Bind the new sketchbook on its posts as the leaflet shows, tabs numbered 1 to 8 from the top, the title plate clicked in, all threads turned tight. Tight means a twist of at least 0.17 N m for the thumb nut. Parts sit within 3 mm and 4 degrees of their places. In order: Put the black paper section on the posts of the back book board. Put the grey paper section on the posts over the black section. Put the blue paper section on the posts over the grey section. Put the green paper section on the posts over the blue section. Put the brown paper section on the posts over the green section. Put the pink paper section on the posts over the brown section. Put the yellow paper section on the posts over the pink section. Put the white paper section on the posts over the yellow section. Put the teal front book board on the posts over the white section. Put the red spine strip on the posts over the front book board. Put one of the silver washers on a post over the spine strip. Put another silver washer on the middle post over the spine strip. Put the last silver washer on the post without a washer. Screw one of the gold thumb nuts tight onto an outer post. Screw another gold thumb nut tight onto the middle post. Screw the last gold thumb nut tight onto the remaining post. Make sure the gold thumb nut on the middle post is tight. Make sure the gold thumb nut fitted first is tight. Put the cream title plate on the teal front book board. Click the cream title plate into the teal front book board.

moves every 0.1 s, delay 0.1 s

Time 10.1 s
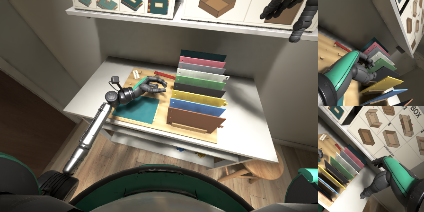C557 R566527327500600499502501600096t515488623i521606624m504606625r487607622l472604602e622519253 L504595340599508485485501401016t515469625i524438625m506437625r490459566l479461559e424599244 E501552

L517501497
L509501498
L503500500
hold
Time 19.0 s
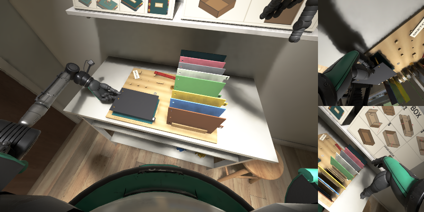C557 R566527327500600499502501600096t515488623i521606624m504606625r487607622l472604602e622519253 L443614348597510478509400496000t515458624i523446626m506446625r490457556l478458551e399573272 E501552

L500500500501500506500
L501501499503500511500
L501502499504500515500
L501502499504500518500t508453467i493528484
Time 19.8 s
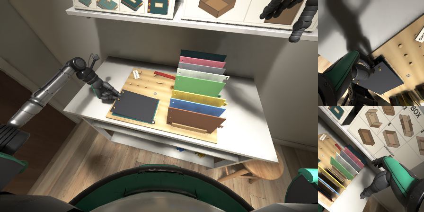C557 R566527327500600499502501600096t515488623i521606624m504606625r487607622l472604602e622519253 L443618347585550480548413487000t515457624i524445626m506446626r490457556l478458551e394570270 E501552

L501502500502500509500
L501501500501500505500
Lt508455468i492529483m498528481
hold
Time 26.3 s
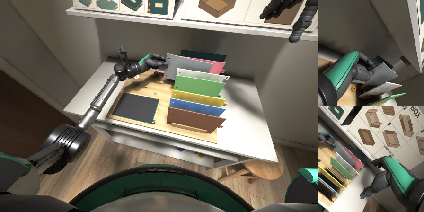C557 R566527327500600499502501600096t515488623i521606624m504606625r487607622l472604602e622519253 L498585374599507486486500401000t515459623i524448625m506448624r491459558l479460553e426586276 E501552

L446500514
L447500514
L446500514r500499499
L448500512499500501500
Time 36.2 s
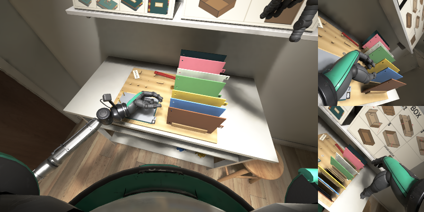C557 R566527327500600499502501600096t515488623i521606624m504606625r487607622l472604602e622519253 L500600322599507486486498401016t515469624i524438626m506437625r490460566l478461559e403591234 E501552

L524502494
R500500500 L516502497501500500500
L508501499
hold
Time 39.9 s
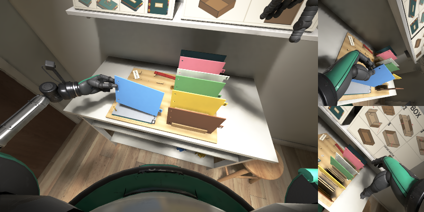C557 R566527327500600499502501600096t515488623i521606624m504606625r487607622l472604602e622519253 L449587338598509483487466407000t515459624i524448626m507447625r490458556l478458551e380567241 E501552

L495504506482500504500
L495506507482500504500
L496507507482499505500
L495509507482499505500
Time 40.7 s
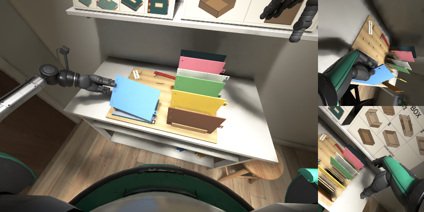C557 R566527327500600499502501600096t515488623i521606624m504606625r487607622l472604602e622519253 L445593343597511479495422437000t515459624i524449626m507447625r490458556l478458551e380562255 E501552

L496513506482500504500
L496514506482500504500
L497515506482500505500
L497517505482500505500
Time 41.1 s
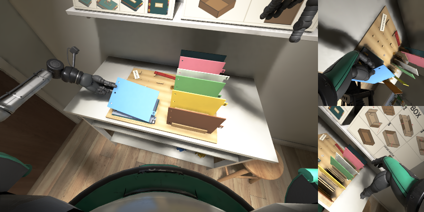C557 R566527327500600499502501600096t515488623i521606624m504606625r487607622l472604602e622519253 L443599346597510476500408460000t515459624i524449626m507447625r490458556l478458551e385563264 E501552

L498518504482500504500
L499518503483500504500
L499518502484500504500
L500516501487500503500
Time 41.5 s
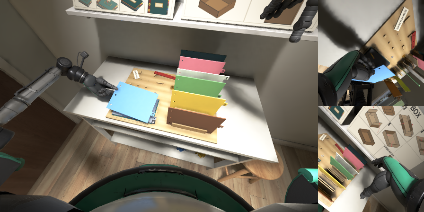C557 R566527327500600499502501600096t515488623i521606624m504606625r487607622l472604602e622519253 L442606347596510474506401485000t514459624i524449626m507447625r490458556l478458551e392565272 E501552

L500511500491500502500
L500506499495500502500
hold
L500500500
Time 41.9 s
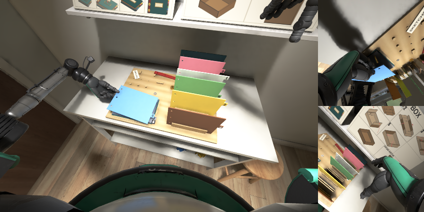C557 R566527327500600499502501600096t515488623i521606624m504606625r487607622l472604602e622519253 L442611347596509473509400497000t514460624i524449626m507447625r490458556l478458551e394565275 E501552

hold
hold
hold
hold
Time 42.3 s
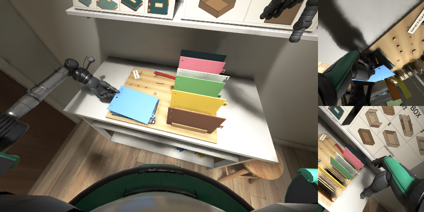C557 R566527327500600499502501600096t515488623i521606624m504606625r487607622l472604602e622519253 L442611347596510473509400497000t514460624i524449626m507447625r490458556l478458551e394565275 E501552

hold
L500500500499499499500
hold
L500501500498498499500
L500502500496497499500
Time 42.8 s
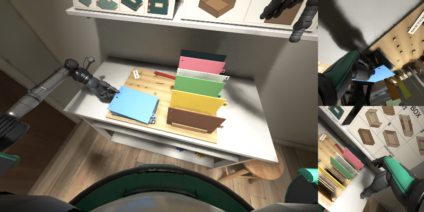C557 R566527327500600499502501600096t515488623i521606624m504606625r487607622l472604602e622519253 L442611348596509474508400498000t514460624i524449626m507447625r490458556l478458551e395565275 E501552

L500504500495496499500
L500504500495496499500
L500504500495496500500
L500503500496496500500
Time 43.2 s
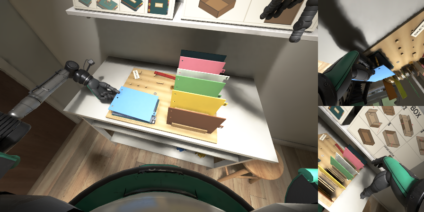C557 R566527327500600499502501600096t515488623i521606624m504606625r487607622l472604602e622519253 L442612348597506478507400504000t514460624i524449626m507447625r490458556l478458551e395566275 E501552

L500503500t510453466i492525485m497524483r500499499
L500504500499499499500
L500504500
L500504500499500500500
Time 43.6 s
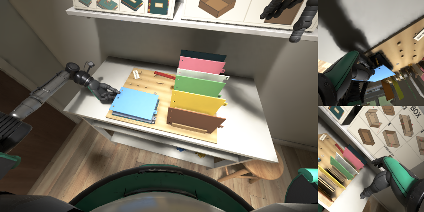C557 R566527327500600499502501600096t515488623i521606624m504606625r487607622l472604602e622519253 L442614348598505481506401508000t514460624i524449625m506447625r490457556l478458551e396567276 E501552

hold
hold
hold
hold
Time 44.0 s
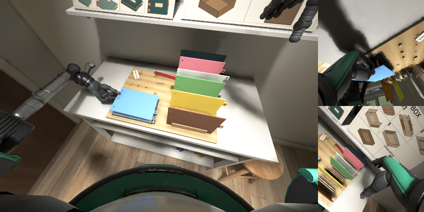C557 R566527327500600499502501600096t515488623i521606624m504606625r487607622l472604602e622519253 L442615348598505481507401509000t514460624i524449625m506447625r490457556l478458551e396567276 E501552

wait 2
L500500500501500502500
L500500500501500505500
L500501499502500509500e491493496
L500501499503500512500
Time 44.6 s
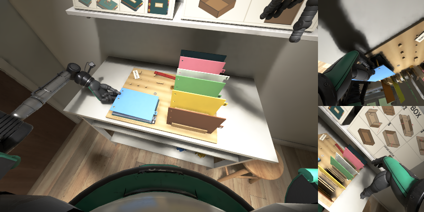C557 R566527327500600499502501600096t515488623i521606624m504606625r487607622l472604602e622519253 L442615348598510481512401507000t514460624i524449625m506447625r490457556l478458551e394566275 E501552

L500501499504500515500
L501500500504499516500
L501501499504499517500
L502502499504500516500t511454468i492526485
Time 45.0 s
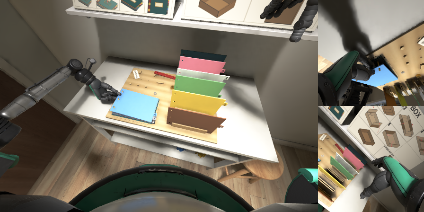C557 R566527327500600499502501600096t515488623i521606624m504606625r487607622l472604602e622519253 L442617348593532483533406502000t515459623i524448626m506446625r490457556l478458551e391562273 E501552

L501502499504500516500
L501501500504500515500i492527484m498526481
L501501500503500512500
L501501500501500508500
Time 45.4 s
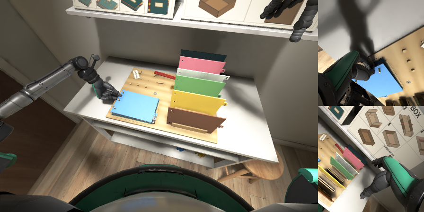C557 R566527327500600499502501600096t515488623i521606624m504606625r487607622l472604602e622519253 L442618348584553485553415497000t515458623i524447626m506446626r490457556l478458551e389560273 E501552

hold
Lt510456470i491529483
hold
hold
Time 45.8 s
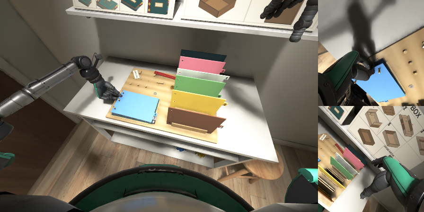C557 R566527327500600499502501600096t515488623i521606624m504606625r487607622l472604602e622519253 L443619348581556485556417497000t515458623i525447626m506445626r490457556l478458551e390560274 E501552

Lt505475488i495516493m499515491
L499499500t500499500i499500500m500501500
L496499501500500500500t500501500i500499500m499499500
L493498502t500502500i501500500
L490497502t500501499i500499499m499499499
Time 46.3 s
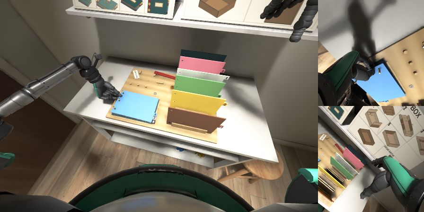C557 R566527327500600499502501600096t515488623i521606624m504606625r487607622l472604602e622519253 L442618348582556485556417498002t514460624i524444627m506443627r490457556l478458551e389560274 E501552

L488494503501500500500t500501499i500498499m500498499
L488487503502501499500t500507500i499492499m500494499r500501504l501502502
L491479503504502498500t500507501r500501503l500501502
L498479502509503496500i500496500m500497500r500502506l500501504
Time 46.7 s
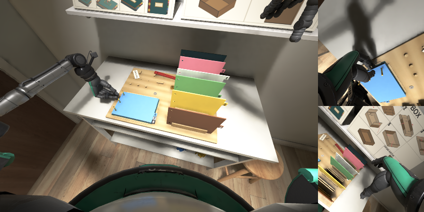C557 R566527327500600499502501600096t515488623i521606624m504606625r487607622l472604602e622519253 L437615349582555486555417495010t514464623i524440625m506439625r490458558l478459552e387558272 E501552

L505484501514505494500t501503501i500499500r500501504l500501503
L509487499516506493500l501503504
L510487500516506492500r500500502l501502503
L510488500516505492500r500500502l501501503
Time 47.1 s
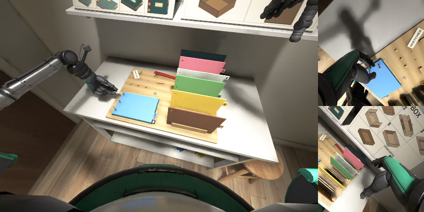C557 R566527327500600499502501600096t515488623i521606624m504606625r487607622l472604602e622519253 L439608350585552490549416478016t515468624i524437625m506437625r490459562l478461556e383556268 E501552

L510488500516505492500r500500502e490494485
L509487500516506492500r500500502
L509488500516506492500l500499501
L509488500516505492500r500501501
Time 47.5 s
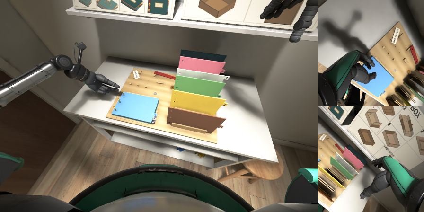C557 R566527327500600499502501600096t515488623i521606624m504606625r487607622l472604602e622519253 L443602350590543494535420452017t515469624i524437625m506437625r490459565l479462559e379555260 E501552

L509488501516505493500
L510488501516505493500
L511488501516506492500
L514489501517506492500
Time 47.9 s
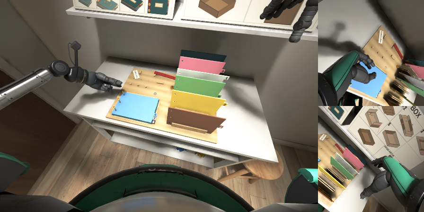C557 R566527327500600499502501600096t515488623i521606624m504606625r487607622l472604602e622519253 L448597351594535496523431432017t515469624i524437625m506437625r490460566l479461559e377555256 E501552

L520491500517506492500
L527494499516505492500
L534497500516505492500
L543500499516505492500
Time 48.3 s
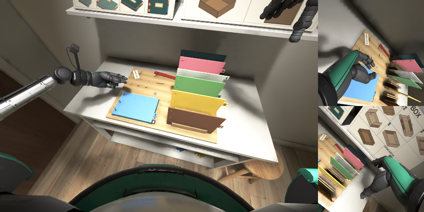C557 R566527327500600499502501600096t515488623i521606624m504606625r487607622l472604602e622519253 L457593351596526496510448415017t515469624i524437625m506437625r490460566l479461559e380561255 E501552

L549502499516506492500e520530507
L553503499516506493500e526532508
L553503499516505493500e532535507
L553503499516505492500e538537505
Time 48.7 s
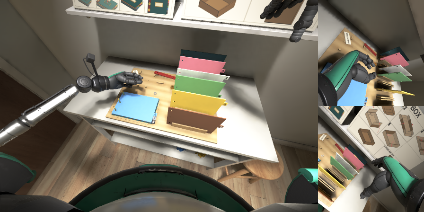C557 R566527327500600499502501600096t515488623i521606624m504606625r487607622l472604602e622519253 L478594351598517492498469405017t515469624i524437625m506437625r490460566l479461559e391575258 E501552

L553504499516505492500
L553503499516505493500
L550503499515505494500
L542503497510503496500
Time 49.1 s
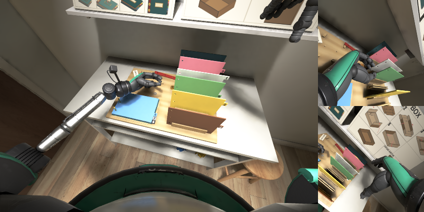C557 R566527327500600499502501600096t515488623i521606624m504606625r487607622l472604602e622519253 L501596351599509487488492401017t515469624i524437625m506437625r490460566l479461559e411590260 E501552

L533502497506501497500
L524501497
L516501497
L508500498
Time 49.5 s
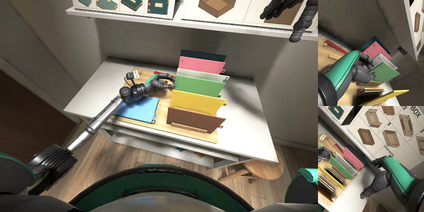C557 R566527327500600499502501600096t515488623i521606624m504606625r487607622l472604602e622519253 L514596349599506485485500401017t515469624i524437625m506437625r490460566l479461559e419593260 E501552

hold
hold
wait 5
L499500501t500495500i500505500m501505500
L498500502
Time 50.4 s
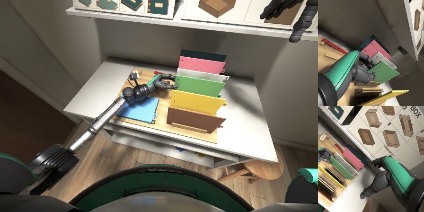C557 R566527327500600499502501600096t515488623i521606624m504606625r487607622l472604602e622519253 L515597349599507486486500401016t515469624i524437625m506437626r490460566l479461559e420593261 E501552

Li500505500m500506500
Lt500496500i500506500m500506500
Lt500496500i500505500m500506500
Lt500496500i500506500m500505500
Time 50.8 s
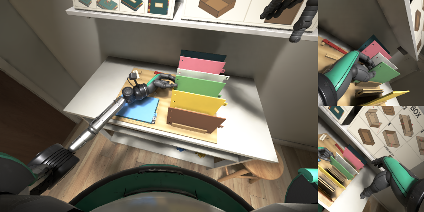C557 R566527327500600499502501600096t515488623i521606624m504606625r487607622l472604602e622519253 L515597350599507486486500401003t515463624i524445626m507445626r490460566l479461559e420593261 E501552

Lt500499499i500501499m500502499
Lt502480491i497510495m499510493r500499499l500500499
Lt505462478i495518490m498519487r500500497l500500497
L499498500t508453467i494525486m497525483
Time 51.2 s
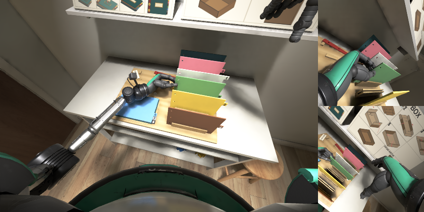C557 R566527327500600499502501600096t515488623i521606624m504606625r487607622l472604602e622519253 L515597350599507486486500401000t515460624i523448625m507447625r490460565l479461559e420593261 E501552

L498493500r500500497l501499497
L496487501t508455469r500500497
L493478502t508456469r500500497l501499498e482489509
L486472503500500501500r500500497l500500498e477485510
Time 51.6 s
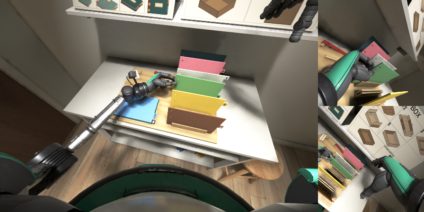C557 R566527327500600499502501600096t515488623i521606624m504606625r487607622l472604602e622519253 L514593350599507486486500401000t515459623i523448625m506447625r490460561l479460555e416591262 E501552

L472477506e478488503
L457488511r500499497l500500498e482493495
L449497512e485496492
L447498513e487495493
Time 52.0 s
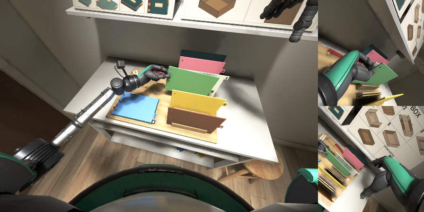C557 R566527327500600499502501600096t515488623i521606624m504606625r487607622l472604602e622519253 L500585353599508486486500401000t515459623i523448625m506447625r491459558l479460553e407587262 E501552

L447500514r499499499l500499499e488495495
L447500514e490494498
L447500513e490493501
L448499513499501499500r500498499l500499499
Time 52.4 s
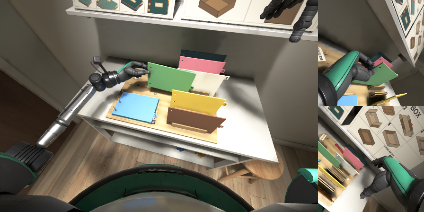C557 R566527327500600499502501600096t515488623i521606624m504606625r487607622l472604602e622519253 L477585359599508486486500401000t515459623i523448625m506447625r490459557l478459552e402584260 E501552

L451500511496500500500
L458501507493500501500
L472502501488500503500
L486502495483500504500
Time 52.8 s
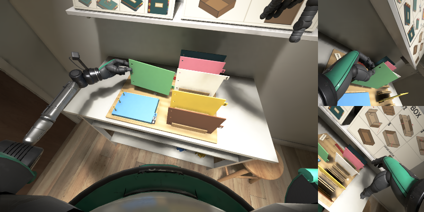C557 R566527327500600499502501600096t515488623i521606624m504606625r487607622l472604602e622519253 L458586362599507485486493401000t515459623i523447625m506448625r490457556l478458551e397579261 E501552

L492502492481499504500
L493503492481499504500
L492503492482499504500
L492503492482499504500
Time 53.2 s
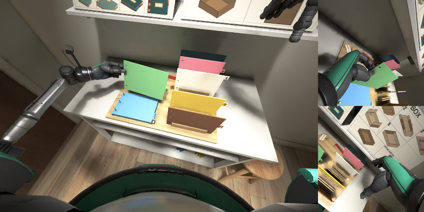C557 R566527327500600499502501600096t515488623i521606624m504606625r487607622l472604602e622519253 L454587359598509485488466407000t515459623i523447625m506448625r490457556l478458551e390572260 E501552

L492503492481499504500e486481501
L492505492481500504500e488482503
L492506492481500504500
L492508493482500504500
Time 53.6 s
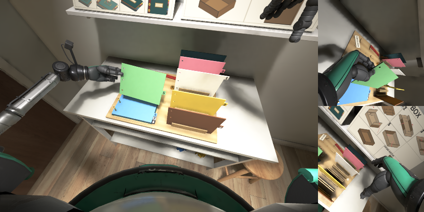C557 R566527327500600499502501600096t515488623i521606624m504606625r487607622l472604602e622519253 L451589356598510483492442419000t515459623i523447625m506448625r490457556l478458551e385565260 E501552

L492508493482499504500
L492510492481499504500
L492510492481499503500t507456470i494526485m498524484
L492510493482500503500
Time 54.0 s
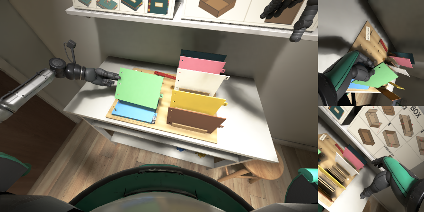C557 R566527327500600499502501600096t515488623i521606624m504606625r487607622l472604602e622519253 L447592353598510482497422438000t515459623i523447625m506448625r490457556l478458551e383562262 E501552

L493512493482500504500
L494513494481500504500
L494514494481500504500
L494516494482500504500
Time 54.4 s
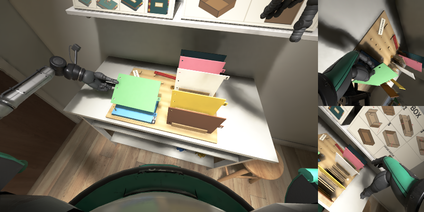C557 R566527327500600499502501600096t515488623i521606624m504606625r487607622l472604602e622519253 L444598350598509480501408462000t515459623i524448625m506447625r490457556l478458551e385561266 E501552

L495517495482500504500
L496517496482499504500
L497518498483499504500
L499518499484500503500
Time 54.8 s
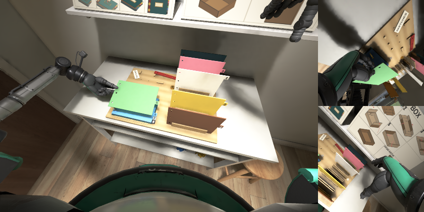C557 R566527327500600499502501600096t515488623i521606624m504606625r487607622l472604602e622519253 L442605348597509479507401487000t515459623i524448625m506447625r490457556l478458551e389562271 E501552

L500514500488500502500
L500509500493500502500
L500504499
hold
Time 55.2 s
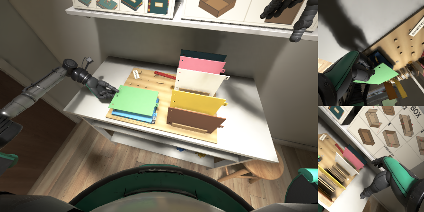C557 R566527327500600499502501600096t515488623i521606624m504606625r487607622l472604602e622519253 L442611348597509478510400502000t515459623i524448625m506447625r490457556l478458551e393563275 E501552

hold
hold
hold
hold
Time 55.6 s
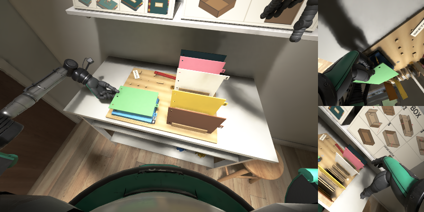C557 R566527327500600499502501600096t515488623i521606624m504606625r487607622l472604602e622519253 L442611347597509478510401502000t515459623i524448625m506447625r490457556l478458551e393563275 E501552

hold
L500500500
L500502501501501500500
L500504501502502500500
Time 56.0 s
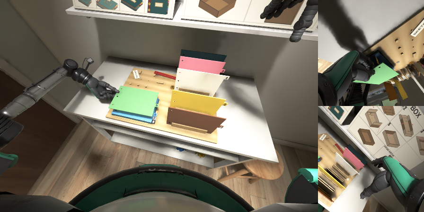C557 R566527327500600499502501600096t515488623i521606624m504606625r487607622l472604602e622519253 L442611348597509477510401501000t515459623i524448625m506447625r490457556l478458551e393563275 E501552

L500505501502503500500
L500506500
L501505500501501500500
L500505500
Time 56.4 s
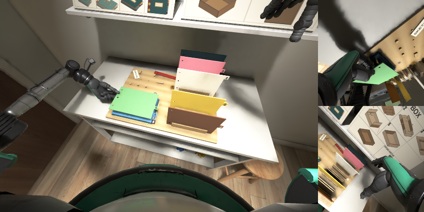C557 R566527327500600499502501600096t515488623i521606624m504606625r487607622l472604602e622519253 L442614348596510474510401499000t515459623i524448625m506447625r490457556l478458551e394564276 E501552

L500504500
hold
hold
hold
